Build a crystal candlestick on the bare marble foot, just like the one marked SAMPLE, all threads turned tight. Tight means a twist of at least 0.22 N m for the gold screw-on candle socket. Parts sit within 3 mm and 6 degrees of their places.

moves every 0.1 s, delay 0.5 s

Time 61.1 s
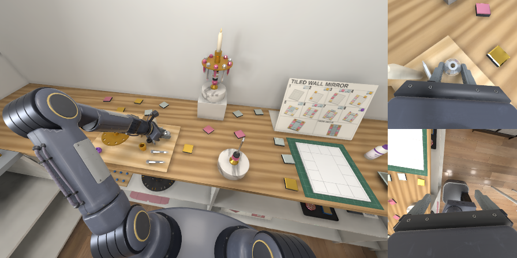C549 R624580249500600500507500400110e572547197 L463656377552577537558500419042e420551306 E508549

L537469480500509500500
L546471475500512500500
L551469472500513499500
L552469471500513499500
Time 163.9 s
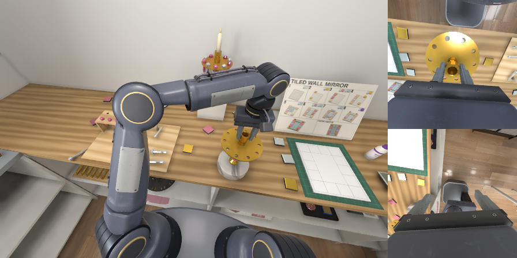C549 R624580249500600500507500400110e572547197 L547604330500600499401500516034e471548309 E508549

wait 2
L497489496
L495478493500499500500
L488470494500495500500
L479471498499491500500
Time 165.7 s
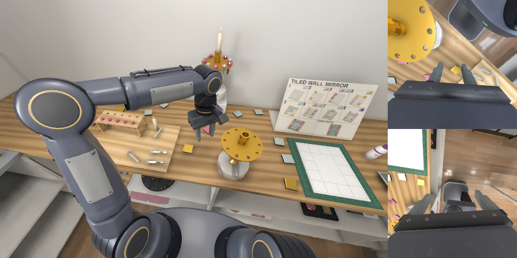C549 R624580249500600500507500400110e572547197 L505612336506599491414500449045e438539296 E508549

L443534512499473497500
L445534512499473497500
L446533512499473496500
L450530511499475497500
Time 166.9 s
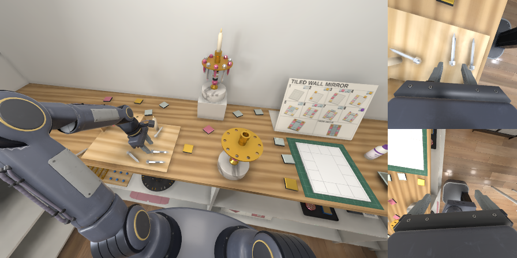C549 R624580249500600500507500400110e573547197 L444650349526597499500499400045e420543291 E508549

hold
L501499500
hold
L501500499
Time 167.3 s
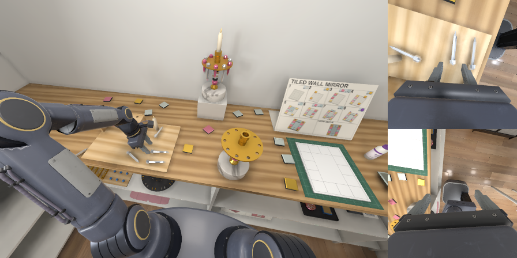C549 R624580249500600500507500400110e572547197 L444650349526597500500500400045e420543290 E508549

L501500499
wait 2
L500508500500500500488
L500518499
L500521499
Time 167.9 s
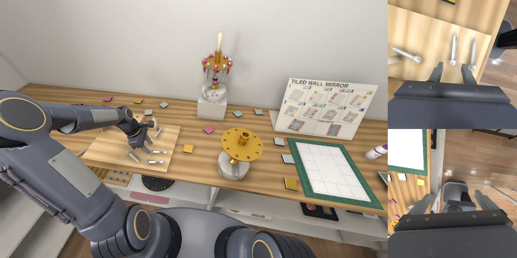C549 R624580249500600500507500400110e572547197 L445650349526597500500500400045e420542291 E508549

L500518500
L499511499
hold
hold
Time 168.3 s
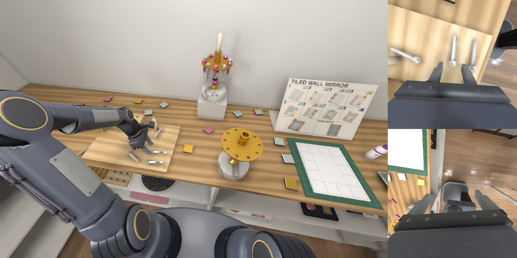C549 R624580249500600500507500400110e572547197 L445654349526597500500500400045e419544293 E508549

L500499500
hold
hold
hold
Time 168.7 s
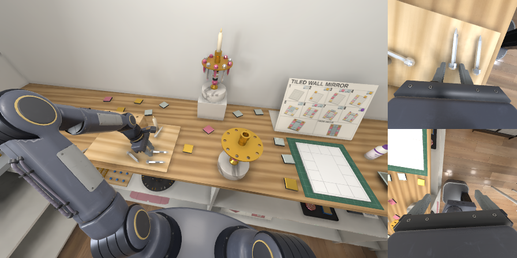C549 R624580249500600500507500400110e572547197 L445659349526597500500500400033e419546296 E508549

L500499499500500500482
hold
hold
L500500500
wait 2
L500500499500500500495
hold
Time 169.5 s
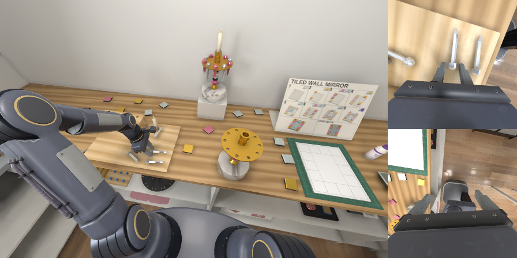C549 R624580249500600500507500400110e572547197 L445659349526597500500500400025e419546296 E508549

hold
L500489500
L500477499500501500500
L503467498500502502500
L509464496500504505500
L522465491501511512500
L535466486502518519500
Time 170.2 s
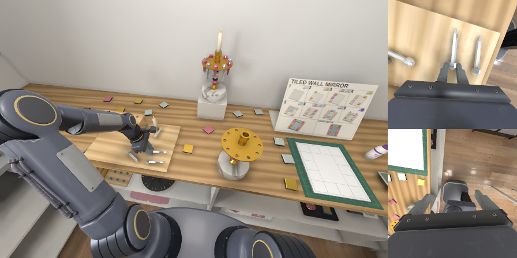C549 R624580249500600500507500400110e572547197 L445659349526597500500500400020e419545295 E508549

L544465483504522523500
L547464483506523524500
L548463484509523524500
L549462485511523524500
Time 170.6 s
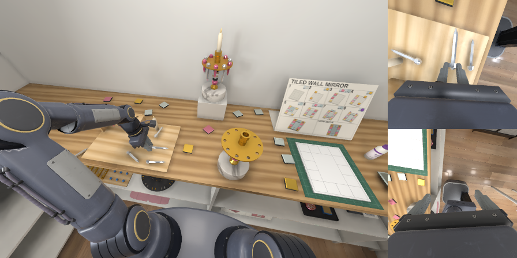C549 R624580249500600500507500400110e573547197 L449643347517599499492500400020e423539286 E508549

L550461486513523523500
L550462487514523521500
L550462487516523519500
L551461488518523518500
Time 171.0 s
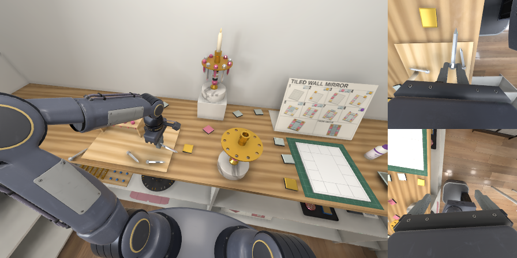C549 R624580249500600500507500400110e572547197 L469627340482598509459501409020e431536284 E508549

L553460488519523516500
L554460488520523515500
L555459487522523513500
L554460487523523511500
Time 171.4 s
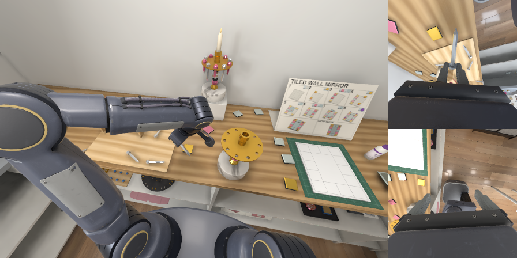C549 R624580249500600500507500400110e572547197 L491610334461583540430501429020e444535288 E508549

L546468489520520508500
L535479492515515505500
L520495497509509503500
L509508499505504501500
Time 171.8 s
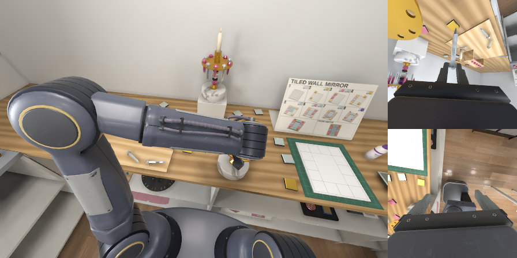C549 R624580249500600500507500400110e572547197 L511595330463560571412501453020e461534287 E508549

L502508500502502501500
hold
hold
L499500500
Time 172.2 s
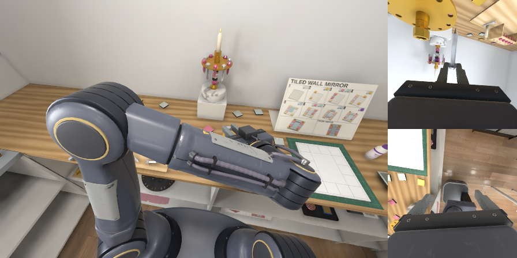C549 R624580249500600500507500400110e572547197 L530583325479535591403501477020e470535284 E508549

hold
hold
L498500500
hold
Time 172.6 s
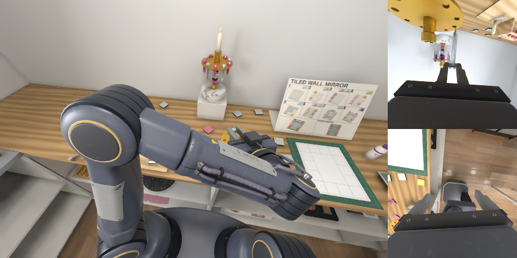C549 R624580249500600500507500400110e572547197 L531585325481532593402500480020e472535284 E508549

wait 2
L499501500
L499503500501500499500
L498505500
L498505500501500500500
L499505500
L499505500501500500500
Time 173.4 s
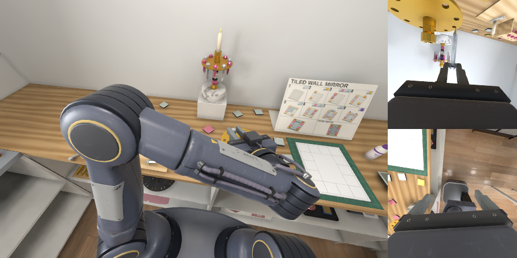C549 R624580249500600500507500400110e572547197 L531586325481532593402500480020e472535284 E508549

L499505500
L499505500
L499505499
L499506500
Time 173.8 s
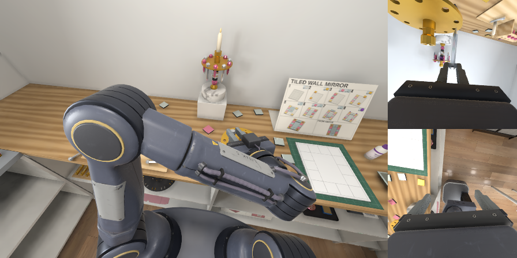C549 R624580249500600500507500400110e572547197 L531587325481531593402501480020e473536285 E508549

L499504500
hold
hold
L498500500
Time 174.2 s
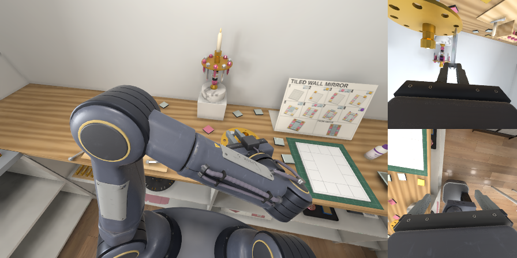C549 R624580249500600500507500400110e572547197 L531590325481530593402501480020e474536285 E508549

hold
L499504500
L499511500
L499521500
L499530500
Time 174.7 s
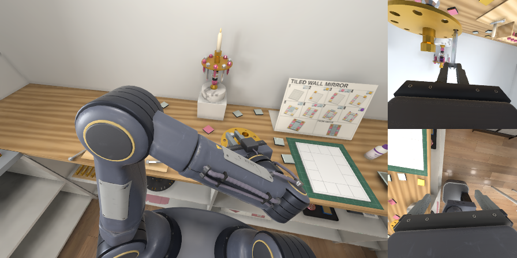C549 R624580249500600500507500400110e572547197 L531591325481530593402501480020e475536285 E508549

L499531499
L499526499
L499519500
L498512500e508506506
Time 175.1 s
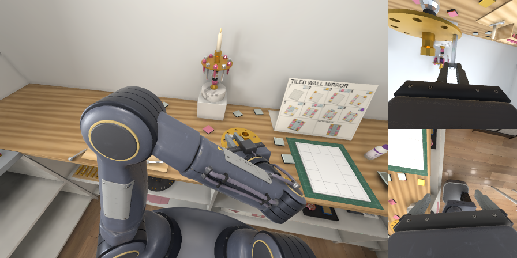C549 R624580249500600500507500400110e572547197 L531596325481530593402501480020e477537286 E508549

L498507500
hold
hold
hold
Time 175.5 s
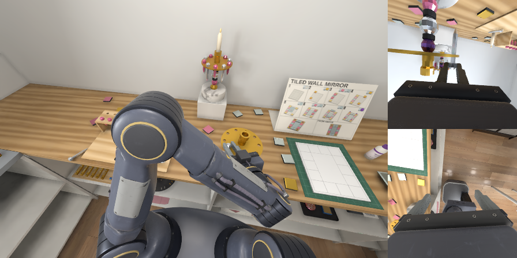C549 R624580249500600500507500400110e572547197 L531608325481530593402501480020e484541288 E508549

L499500499500500500510
hold
hold
hold
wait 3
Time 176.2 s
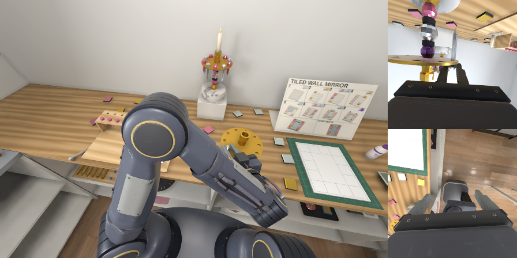C549 R624580249500600500507500400110e572547197 L531610325481530593402501480020e485542289 E508549

hold
L499489501500500500504
L497480501499499499500
L490482500496497499500
L480490501493493498500
L465506504487487495500
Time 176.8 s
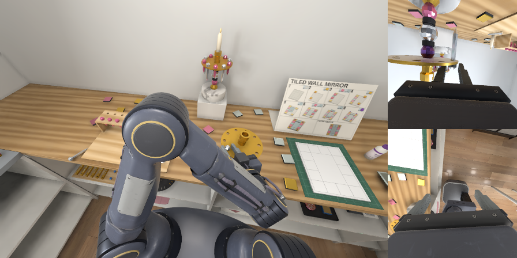C549 R624580249500600500507500400110e572547197 L531610325481530593402501480030e485542289 E508549

L453520505481481493500
L442528505477477490500
L439530503475475487500
L439530503476475484500
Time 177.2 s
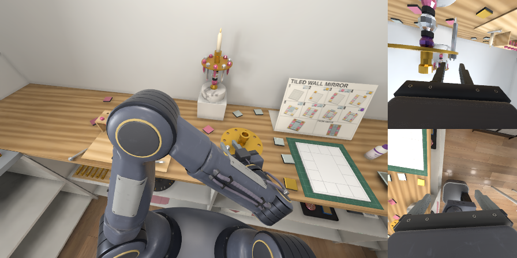C549 R624580249500600500507500400110e572547197 L528604325478534591403501477034e478538288 E508549

L440530503478475482500
L442529502480475480500
L442529503482474478500
L445528504485475477500
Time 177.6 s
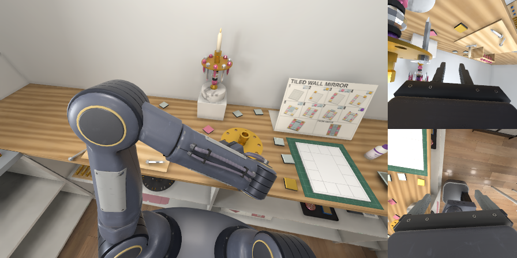C549 R624580249500600500507500400110e572547197 L507613327461561569414502449034e460536292 E508549

L445528505486475476500
L446526506489475474500
L449525507492476474500
L452526507494477475500
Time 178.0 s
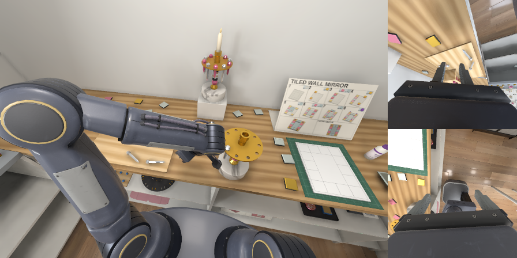C549 R624580249500600500507500400110e572547197 L482626328464589529439501420034e437535286 E508549

L458527508497480478500
L469523507499485484500
L481517503500491491500
L491509501
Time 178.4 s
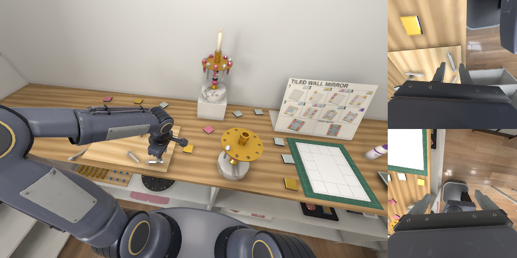C549 R624580249500600500507500400110e572547197 L459638331495600502474501403034e425536276 E508549

hold
L500500500500500500500
hold
hold
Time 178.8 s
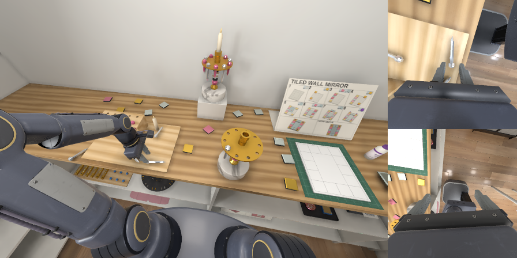C549 R624580249500600500507500400110e573547197 L443649334524597500501500400034e421538279 E508549

hold
hold
L501499499
hold
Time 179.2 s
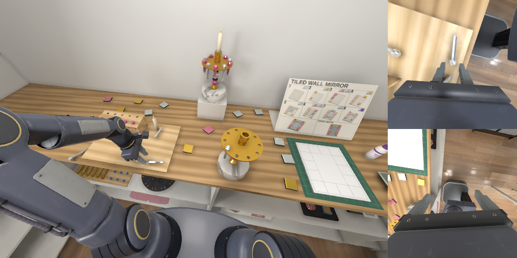C549 R624580249500600500507500400110e572547197 L442650335526597501502500400034e421538280 E508549

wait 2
L500509499
L501518499
L500521500
L500518500
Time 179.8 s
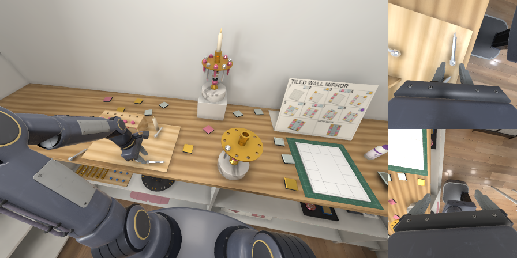C549 R624580249500600500507500400110e572547197 L442650334526597500502500400034e421538279 E508549

L500510499
L500504499
hold
hold
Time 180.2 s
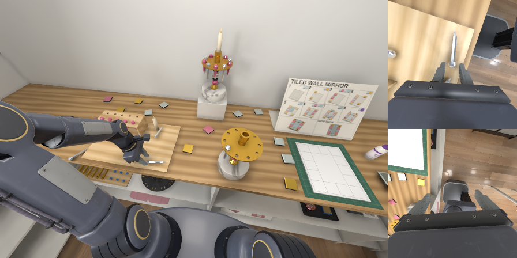C549 R624580249500600500507500400110e572547197 L442656334526597500502500400034e420540284 E508549

hold
hold
L500499500500500500482
hold
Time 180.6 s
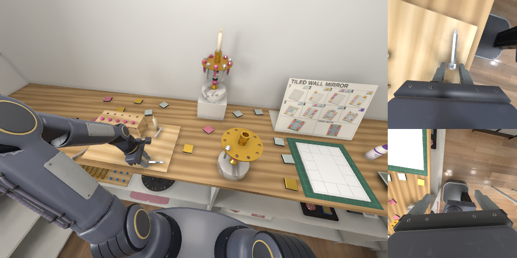C549 R624580249500600500507500400110e572547197 L442659334526597500502500400034e419541286 E508549

hold
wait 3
L500500499500500500495
hold
hold
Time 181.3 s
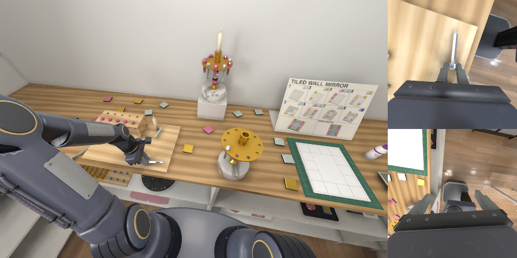C549 R624580249500600500507500400110e572547197 L442659334526597500502500400020e419541286 E508549

hold
L499489500
L500476500500501500500
L503466499500502501500
L509460497500504503500
L520457494501510509500
L532456491501517514500
L541456489502521518500
L544460489504522519500
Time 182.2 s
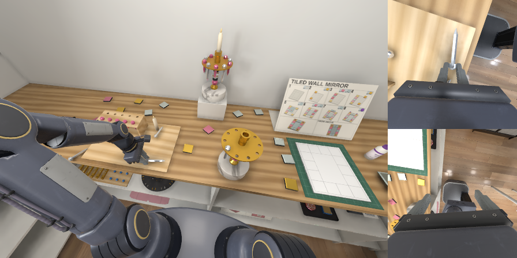C549 R624580249500600500507500400110e573547197 L443652334525597500502500400020e421538279 E508549

L549463489507525520500
L552468490509527521500
L553471491511527520500
L556471491513528519500
